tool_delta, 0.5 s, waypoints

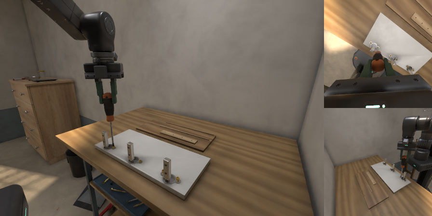R -185 115 494, 0 100 0, 100 0 2, 31. Base. Camera 1120, 0 28 96, 100 1 0

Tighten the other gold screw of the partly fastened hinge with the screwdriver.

R499500502499500639491 B500500500
